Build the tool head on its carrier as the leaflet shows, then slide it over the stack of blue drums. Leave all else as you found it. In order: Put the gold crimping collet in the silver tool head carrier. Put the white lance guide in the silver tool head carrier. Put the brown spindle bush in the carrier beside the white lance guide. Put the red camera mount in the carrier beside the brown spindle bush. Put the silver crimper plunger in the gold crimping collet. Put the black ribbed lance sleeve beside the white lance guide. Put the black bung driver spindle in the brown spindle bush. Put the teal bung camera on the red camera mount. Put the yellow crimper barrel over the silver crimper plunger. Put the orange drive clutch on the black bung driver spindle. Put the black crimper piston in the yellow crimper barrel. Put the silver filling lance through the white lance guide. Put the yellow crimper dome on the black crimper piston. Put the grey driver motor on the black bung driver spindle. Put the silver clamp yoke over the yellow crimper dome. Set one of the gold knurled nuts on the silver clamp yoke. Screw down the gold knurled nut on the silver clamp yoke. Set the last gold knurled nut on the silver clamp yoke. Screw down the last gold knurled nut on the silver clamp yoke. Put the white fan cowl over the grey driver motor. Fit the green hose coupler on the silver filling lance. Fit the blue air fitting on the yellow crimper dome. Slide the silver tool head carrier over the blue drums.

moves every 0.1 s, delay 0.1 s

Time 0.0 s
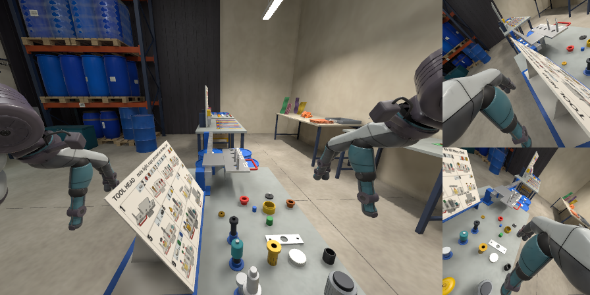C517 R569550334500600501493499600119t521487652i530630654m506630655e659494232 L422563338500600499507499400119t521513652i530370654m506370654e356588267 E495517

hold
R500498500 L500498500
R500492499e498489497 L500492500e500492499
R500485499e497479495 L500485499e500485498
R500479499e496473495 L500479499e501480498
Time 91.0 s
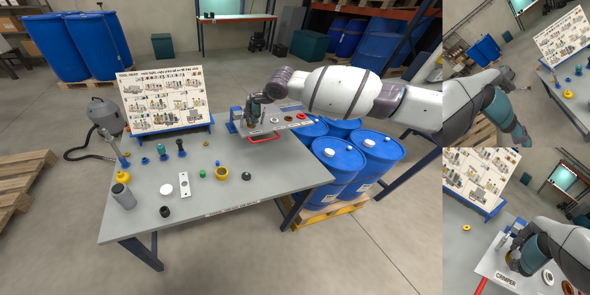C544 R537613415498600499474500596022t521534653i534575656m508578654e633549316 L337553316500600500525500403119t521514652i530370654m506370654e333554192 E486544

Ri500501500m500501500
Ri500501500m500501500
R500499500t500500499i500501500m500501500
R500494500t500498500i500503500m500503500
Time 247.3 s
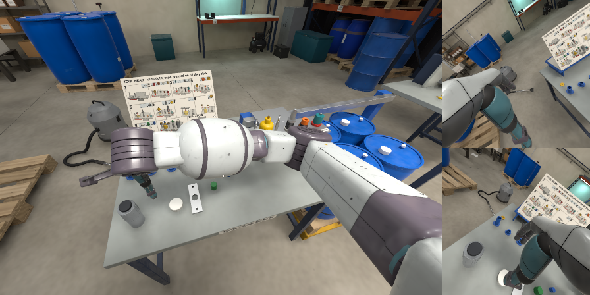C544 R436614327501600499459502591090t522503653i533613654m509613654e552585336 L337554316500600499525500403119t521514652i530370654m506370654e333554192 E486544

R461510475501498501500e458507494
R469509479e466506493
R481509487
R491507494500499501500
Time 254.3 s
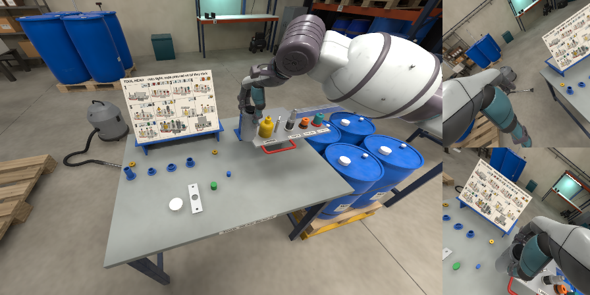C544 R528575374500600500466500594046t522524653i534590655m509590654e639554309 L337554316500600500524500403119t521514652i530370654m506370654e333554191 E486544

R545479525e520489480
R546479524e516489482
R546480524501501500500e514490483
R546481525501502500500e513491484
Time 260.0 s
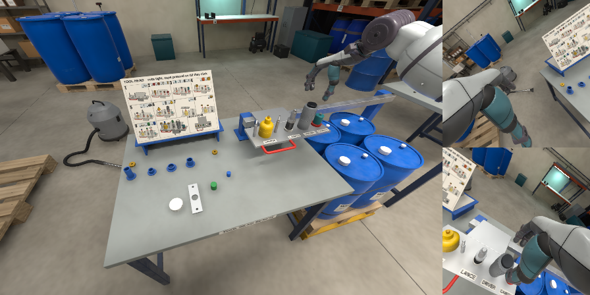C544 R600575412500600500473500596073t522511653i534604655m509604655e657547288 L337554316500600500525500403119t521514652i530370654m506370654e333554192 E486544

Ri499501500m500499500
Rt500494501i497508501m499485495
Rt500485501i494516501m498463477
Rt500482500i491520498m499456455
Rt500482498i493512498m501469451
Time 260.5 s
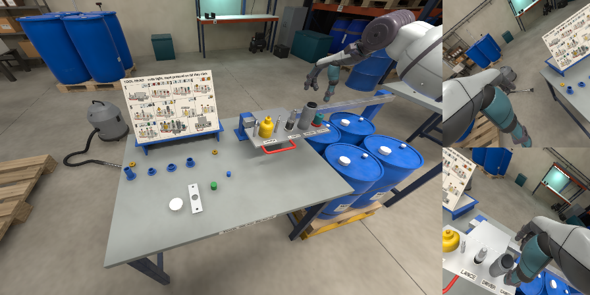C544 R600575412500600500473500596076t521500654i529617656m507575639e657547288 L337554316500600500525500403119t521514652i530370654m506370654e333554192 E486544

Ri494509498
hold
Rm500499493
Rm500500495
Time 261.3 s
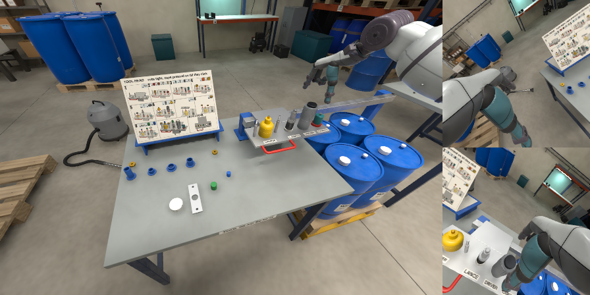C544 R597575410500600501469499595072t522495653i522621655m509554593e657547287 L337554316500600500525500403119t521514652i530370654m506370654e333554192 E486544

R462509474500487500500t500505500i500495499
R458510472500485500500t500504500i500503499m500500499
R456512472499485500500t500516501i500493501m500500497
R456513471499485500500t500501500i500499499m500501500e499502502
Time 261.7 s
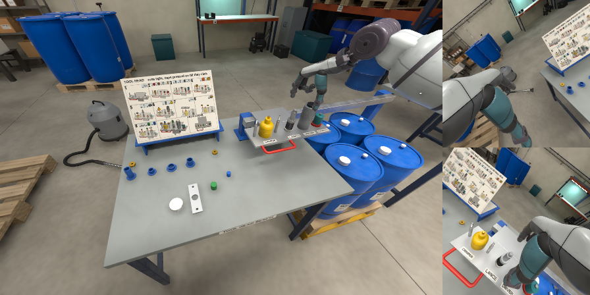C544 R580579399501600501452499588062t522503653i522617656m509554593e658548286 L337554316500600500525500403119t521514652i530370654m506370654e333554192 E486544

R456514471499485501500i500501499m500500501e498502503
R457515472499485501500i500503498e497503505
R457517472499485501500e495507507
R458520473500485501500e494509508
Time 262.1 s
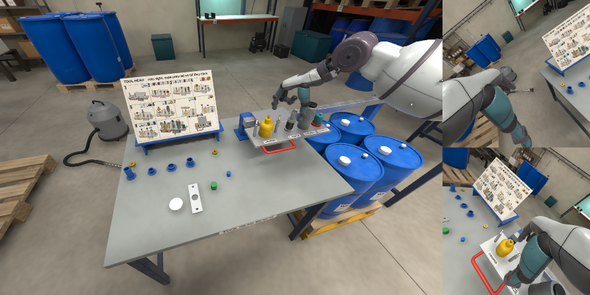C544 R559586386501600501432500573060t522503653i522614654m509554593e657550288 L337553316500600500525500403119t521514652i530370654m506370654e333554192 E486544

R458522474500485501500
R458524475499485501500
R459525475499485500500
R459526476500485500500
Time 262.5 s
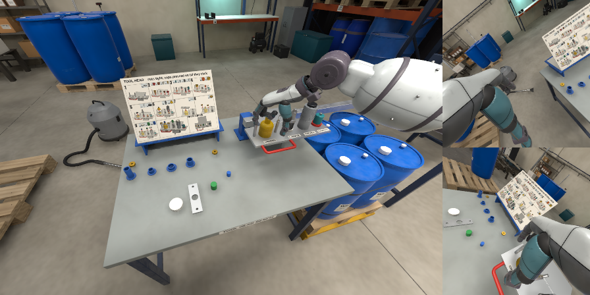C544 R543595376500600500419500558061t522503653i522613654m509554593e654553291 L337553316500600500525500403119t521514652i530370654m506370654e333554192 E486544

R460527476500485501500
R461527476499485501500
R461528476499485500500e483517517
R461530478500485500500e482517517
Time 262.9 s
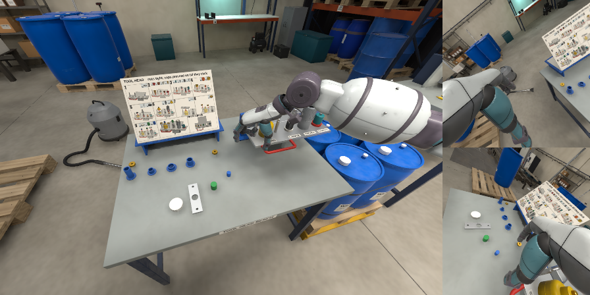C544 R526606366500600500408500538061t522503653i522614654m509554593e648561298 L337553316500600500525500403119t521514652i530370654m506370654e333554192 E486544

R462530478500485501500
R462531478499485501500
R463532478499486500500
R463532479500486500500
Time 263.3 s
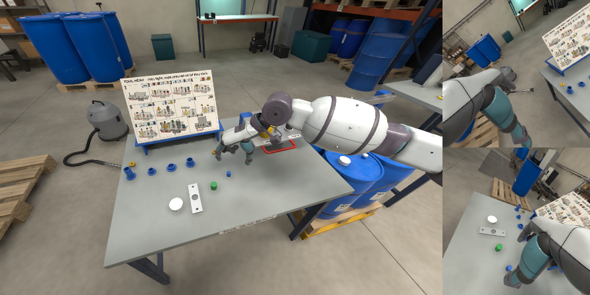C544 R509620356500600500401500517061t522503653i522614654m509554593e639570305 L337553316500600500525500403119t521514652i530370654m506370654e333554192 E486544

R463532479500485500500e473522516
R462532478500485500500e471521516
R462531479500485501500e469522515
R463532479500485501500
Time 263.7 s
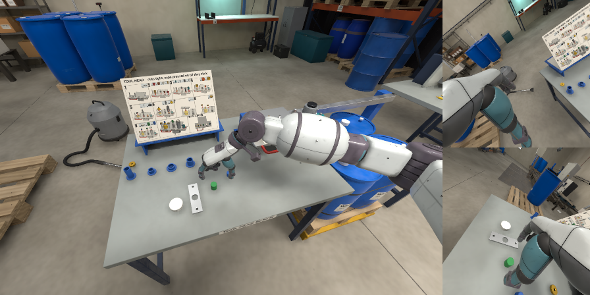C544 R491636346500600500400500492061t522503653i522614654m509554593e623582314 L337553316500600500525500403119t521514652i530370654m506370654e333554192 E486544

R466530480500486500500
R471527483500488500500
R479521487500492500500
R489514493501496501500
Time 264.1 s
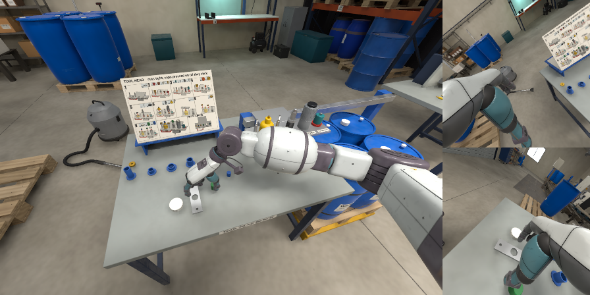C544 R480646339501600499403501475061t522503653i522614654m509554593e613589318 L337553316500600500525500403119t521514652i530370654m506370654e333554192 E486544

R496507498501498501500
R499503499
hold
hold
hold
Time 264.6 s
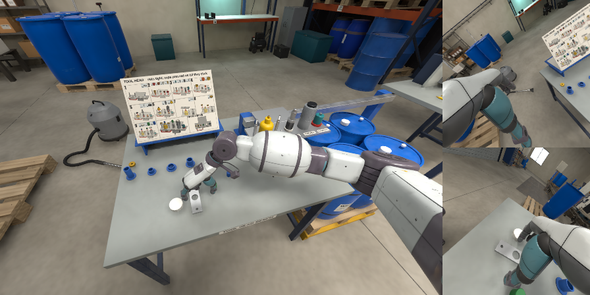C544 R477649338500600500404500473061t522503653i522614654m509554593e610592318 L337553316500600500525500403119t521514652i530370654m506370654e333554192 E486544

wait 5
R501501501
hold
R500500500
hold
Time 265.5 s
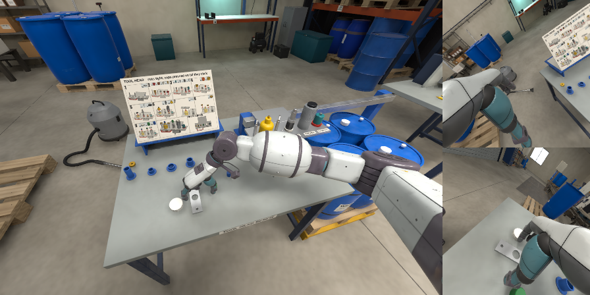C544 R478649338500600500404500473061t522503653i522614654m509554593e610592318 L337553316500600500525500403119t521514652i530370654m506370654e333554192 E486544

R500501500
R500507501
R500514501
R498516500
R495513499
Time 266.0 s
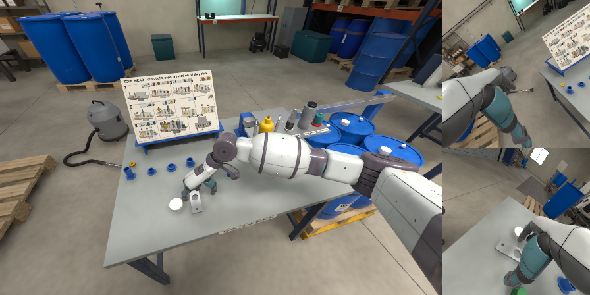C544 R478652338500600500404500473061t522503653i522614654m509554593e610593317 L337553316500600500525500403119t521514652i530370654m506370654e333554192 E486544

R490508498500500500500e491502503
R487503497
R487500497
R489500496
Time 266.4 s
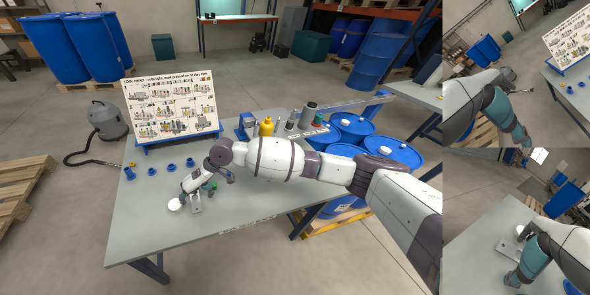C544 R474656338500600500404500473061t522503653i522613654m509554593e606595318 L337554316500600500525500403119t521514652i530370654m506370654e333554192 E486544

R494499498
hold
R500500500
hold
Rt500502500i500496500
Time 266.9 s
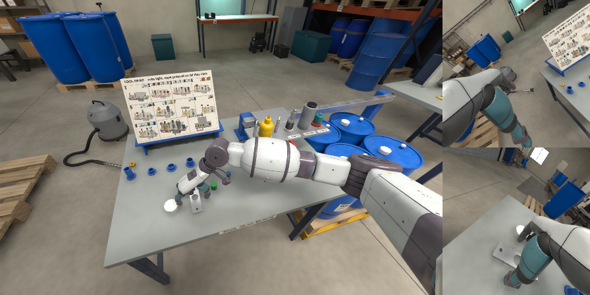C544 R471656337500600500404500473061t522503653i522613654m509554593e604596319 L337554316500600500525500403119t521514652i530370654m506370654e333554192 E486544

R503497503t500506500i500492500
R507494505t500509500i500489497
R506495504t500509496i500489491
Rt501510489i501490486
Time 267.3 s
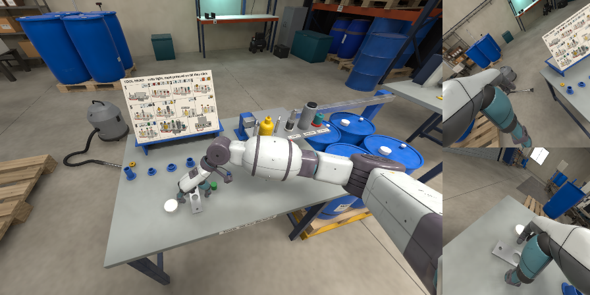C544 R473655338500600500404500473048t522510653i522603652m509554593e605595319 L337554316500600500525500403119t521514652i530370654m506370654e333554192 E486544

Rt502510484i501496492
Ri502497492
Rt501504491i501497494
hold
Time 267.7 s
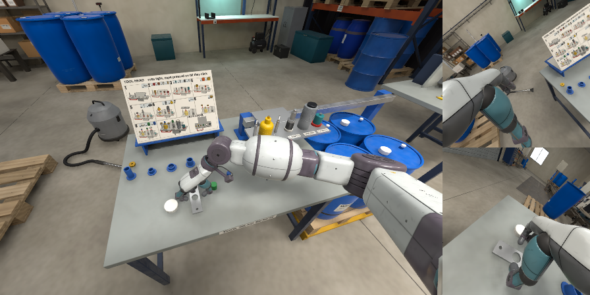C544 R473655338500600500404500473031t524522636i524593637m509554593e605595319 L337554316500600500525500403119t521514652i530370654m506370654e333554192 E486544

Ri500499498
hold
Rt500500499
hold
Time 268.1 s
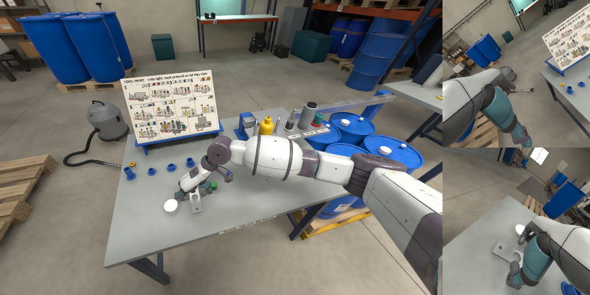C544 R473655338500600500404500473030t524523633i524592635m509554593e605595319 L337554316500600500525500403119t521514652i530370654m506370654e333554192 E486544

R500501500
R500507501
R499513501500501500500
R499514500
R500512500
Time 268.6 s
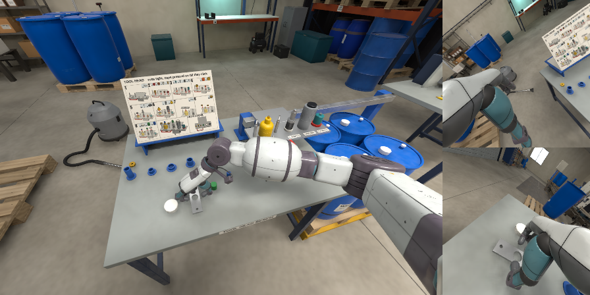C544 R473658338500600500404500473030t524524633i524592635m509554593e605597318 L337554316500600500525500403119t521514652i530370654m506370654e333554192 E486544

hold
hold
R500500500
hold
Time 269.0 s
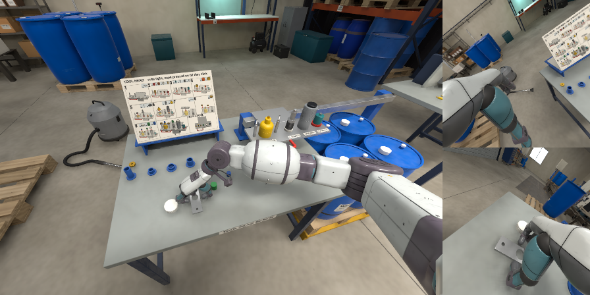C544 R473661338500600500404500474030t524524633i524592635m509554593e604597318 L337554316500600500525500403119t521514652i530370654m506370654e333554192 E486544

Rt500502500i500499500
Rt500505500i501496500
hold
Rt500505500i501495500
Ri500495500
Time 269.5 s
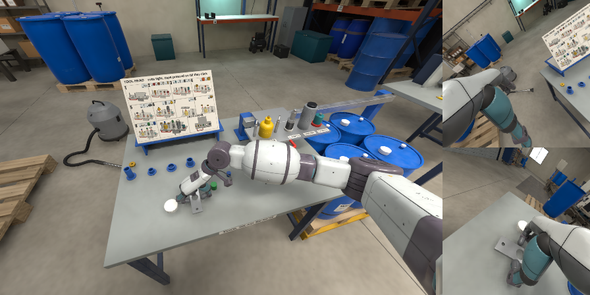C544 R473661338500600500404500473024t524527633i525589635m509554593e604597318 L337554316500600500525500403119t521514652i530370654m506370654e333554192 E486544

Ri499500500
Rt500498500i500499500
Rt500504498i501493497m500500498
Rt501508497i502489496m500499496
Rt501507498i501492497
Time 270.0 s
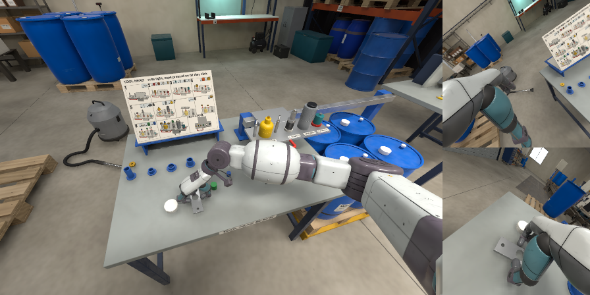C544 R473661338500600500404500473021t524529633i525585635m509554592e605597318 L337554316500600500525500403119t521514652i530370654m506370654e333554192 E486544

Rt501509498i502490497m500500496
Rt501510497m500500496
Rt501511497i502489497m500500496
Ri502488496m500500497
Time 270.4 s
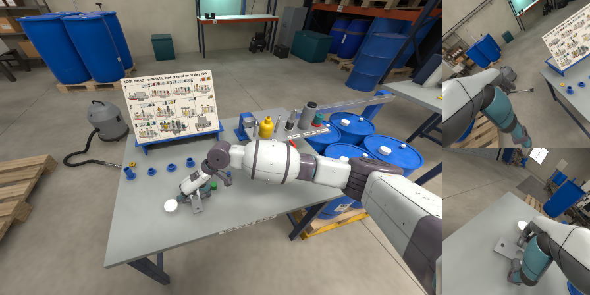C544 R473661338500600500404500473020t524529634i526585635m509554586e604597318 L337554316500600500525500403119t521514652i530370654m506370654e333554192 E486544

R500499500t501512496m500501497
R500494500t501513496i502487495
R500486500
R500479500t501514495i501486494m500500499
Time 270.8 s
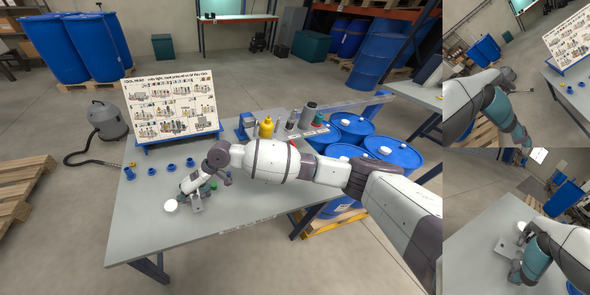C544 R473659338500600500404500473020t524529634i526585636m509555583e605597318 L337554316500600500525500403119t521514652i530370654m506370654e333554192 E486544

R500478500
R500485500t501515494m500500498
hold
Rt502517493i503485493m500501498
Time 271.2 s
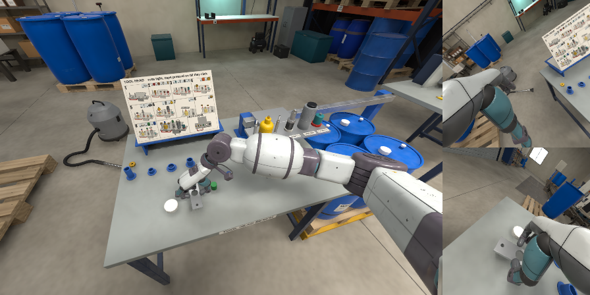C544 R473652338500600500404500474020t524529634i525585636m509555581e605594319 L337554316500600500525500403119t521514652i530370654m506370654e333554192 E486544

hold
R500498500t501518493i503484493e500496503
R500490500500503500500
R501479501500507500500i503483492m500500499
R503466503499512500500
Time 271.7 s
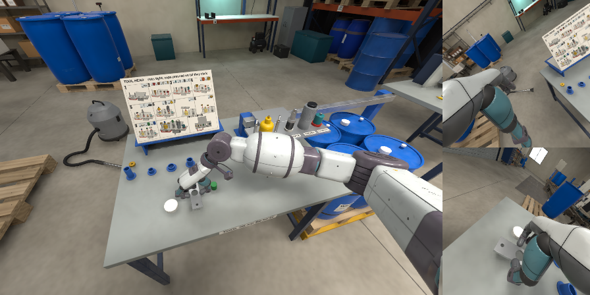C544 R473650338500600500403500475021t525529634i526585636m509556580e606593320 L337553316500600500525500403119t521514652i530370654m506370654e333554192 E486544

R507457506499515500500
R511453511499517500500
R515453515499518500500e517477501
R519455519499518500500e519475500
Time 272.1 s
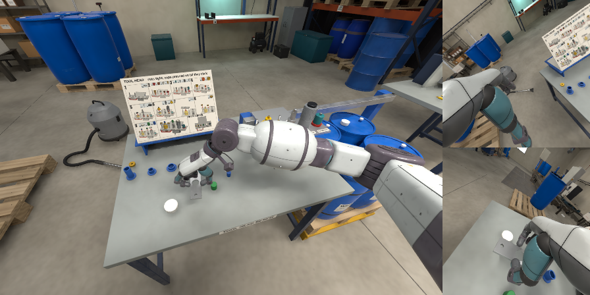C544 R475633341500600499400500496021t524529634i526585636m509556579e611587320 L337553316500600500524500403119t521514652i530370654m506370654e333554192 E486544

R523459522499518500500
R526462525500518500500
R528465527500518499500
R530468529499518499500
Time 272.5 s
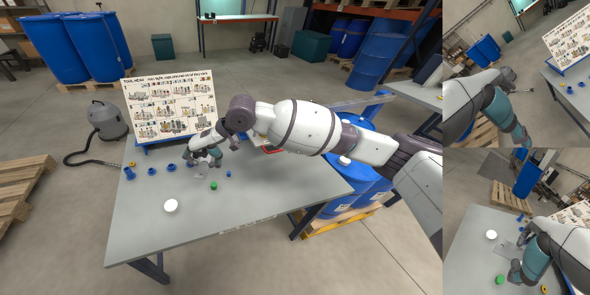C544 R487613352499600498404500527021t524529634i526585636m509556579e622575318 L337553316500600500524500403119t521514652i530370654m506370654e333554192 E486544

R532471530499518500500
R534473531499518500500
R535475531500518499500e519481491
R537478530500518499500t502518493i502483493e518481490
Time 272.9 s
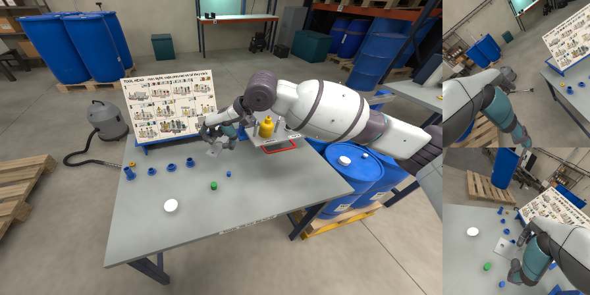C544 R499602363498600497413500549021t524529634i526585636m509556579e628569315 L337553316500600500525500403119t521514652i530370654m506370654e333554192 E486544

R538480530500519499500e518484489
R540483530499519499500
R541486530499518500500
R542487530500518500500
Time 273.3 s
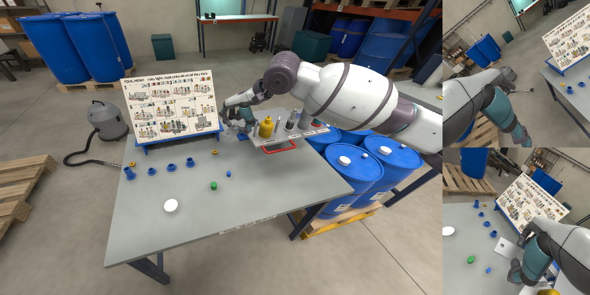C544 R515593376498600496430502571021t524529634i526585636m509556579e636563311 L337554316500600500525500403119t521514652i530370654m506370654e333554192 E486544

R544490529500518499500
R543493529500518499500e513489489
R542495529500518499500
R539500526500517499500
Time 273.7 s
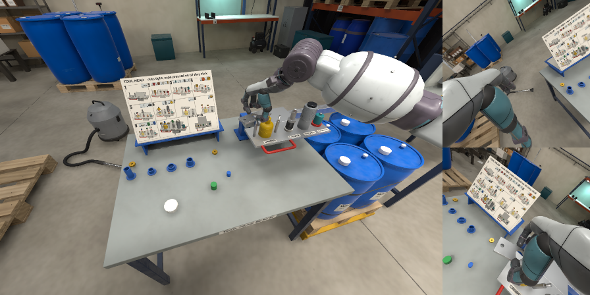C544 R534589388497600496451502587021t524529634i526585636m509556579e642559305 L337553316500600500525500403119t521514652i530370654m506370654e333554192 E486544

R533506522500514499500
R521510515500510499500
R509510506500506499500
R502507501
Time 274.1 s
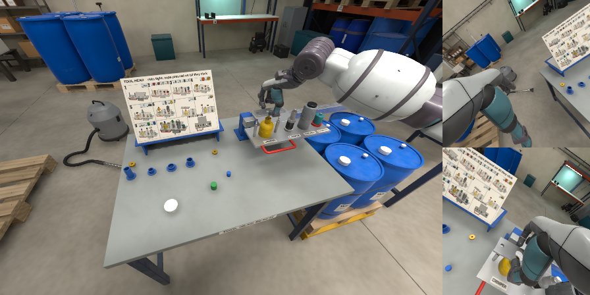C544 R548591398496600495470503595021t524529634i526585636m509556579e645558302 L337553316500600500525500403119t521514652i530370654m506370654e333554192 E486544

R500502500
hold
hold
hold
R500507500502501500500
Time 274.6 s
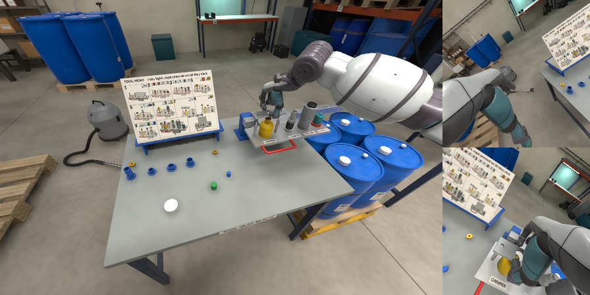C544 R549592398497600496473503596021t524529634i526585636m509556579e645558302 L337554316500600500525500403119t521514652i530370654m506370654e333554192 E486544

R500514501503501500500
R500516500502501500500
R500512500
R500507500
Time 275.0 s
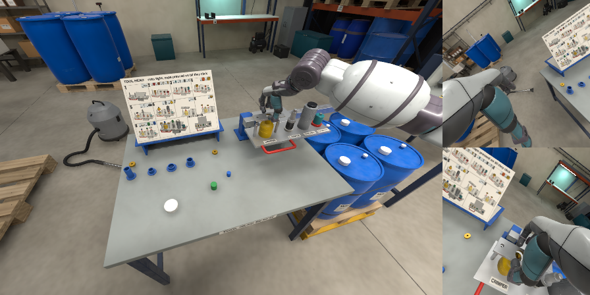C544 R549597399497600498474501597021t524529634i526585636m509556579e646560301 L337554316500600500525500403119t521514652i530370654m506370654e333554192 E486544

hold
hold
R500494500
R500488500
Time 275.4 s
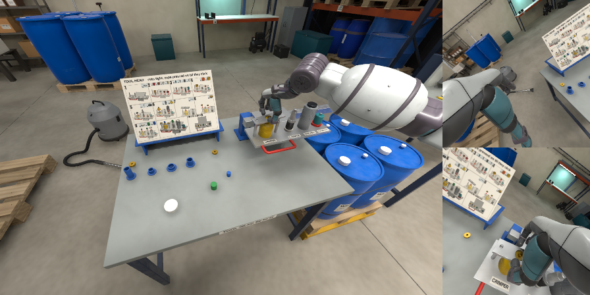C544 R549599399497600499474501597021t525529634i526585636m509556579e646560301 L337554316500600500525500403119t521514652i530370654m506370654e333554192 E486544

R500486500
R499488500
R499492500
hold
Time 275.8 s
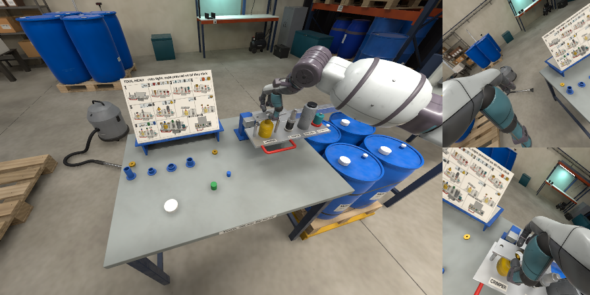C544 R549594399497600499474500597021t525529634i526585636m509556579e645559301 L337554316500600500525500403119t521514652i530370654m506370654e333554192 E486544

hold
hold
hold
R501500500499500503500e503497497
R501502500499499505500e506496494
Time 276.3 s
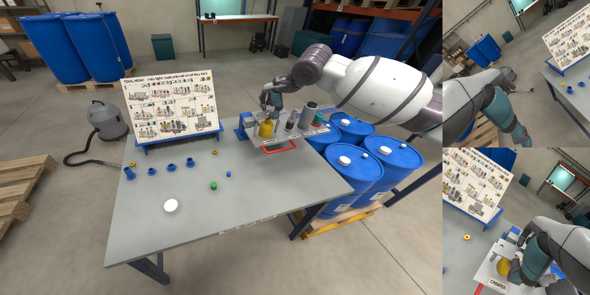C544 R549593399496600498474501597021t525529634i526585636m509556579e645559301 L337554316500600500525500403119t521514652i530370654m506370654e333554192 E486544

R502503500499499506500
R502504499498500507500t502519492
R502505499498500506500
R502507500499500504500
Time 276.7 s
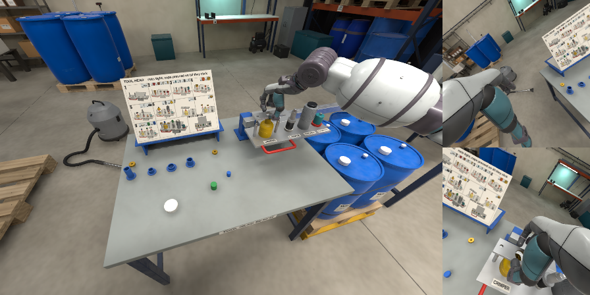C544 R549595398487599496473500596021t525529634i526585636m509556579e648558299 L337553316500600500524500403119t521514652i530370654m506370654e333554192 E486544

R500509500
R500508500500500501500
R500505500
R500502500
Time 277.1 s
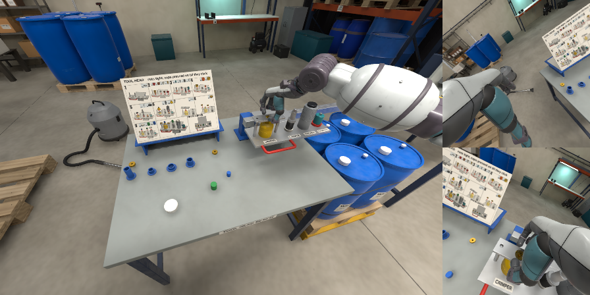C544 R549598398485599495473500596021t525530634i526585636m509556579e649559297 L337553316500600500525500403119t521514652i530370654m506370654e333554192 E486544

hold
hold
R500506500
R500513500
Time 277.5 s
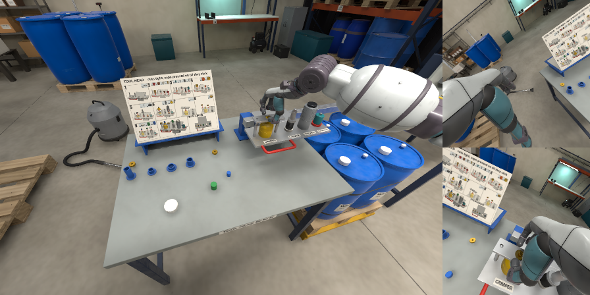C544 R549599398484599495473500596021t525530634i526585636m509556579e649559297 L337553316500600500525500403119t521514652i530370654m506370654e333554192 E486544

R500514500
R500510500
R500505500
hold
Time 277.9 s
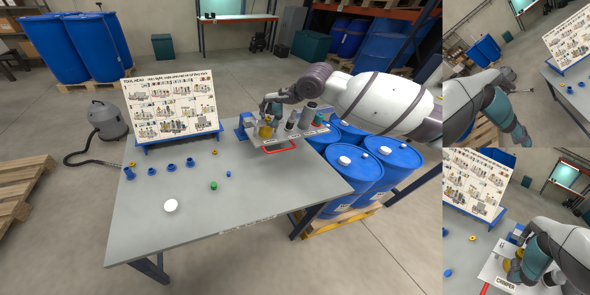C544 R549604398484599495473500596021t526530634i526585636m509556579e649561297 L337553316500600500525500403119t521514652i530370654m506370654e333554192 E486544

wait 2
R500501499t500509497i501491497
R500500499t500501500i500499500
R500500500t500499500i500501500
hold
Rt500498500i500502500
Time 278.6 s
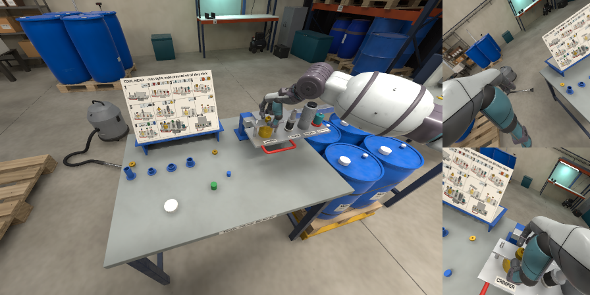C544 R549604398484599495473500596021t525529634i526585636m509556579e649561297 L337553316500600500525500403119t521514652i530370654m506370654e333554192 E486544

R500498500t500497500i500504500m500499503
R500494500t499494500i499506499m500500507
R500487500t496492506i498508503m500500507
R500477500t496492510i498506507m500500508
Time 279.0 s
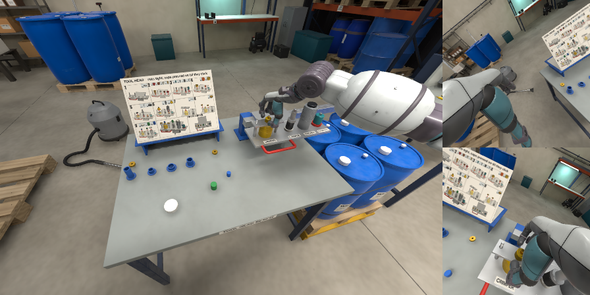C544 R549601398484599495473500596031t524523636i525592637m509555585e649560297 L337553316500600500525500403119t521514652i530370654m506370654e333554192 E486544

R500469500t496495508i498504507m500499506
R499468500t499498503i498503505m500499505
R500473500i499502502
R500484500t501500500
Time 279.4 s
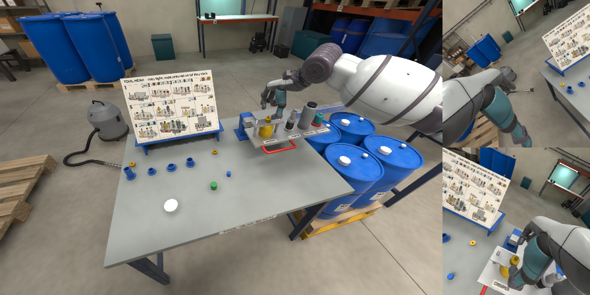C544 R549588398484599496473500596038t521518643i522598645m509554592e648557298 L337553316500600500525500403119t521514652i530370654m506370654e333554192 E486544

Rt501500500m500500501
hold
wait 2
Rt501497503i501505504m500500505
Rt504487508i503515509m499507527
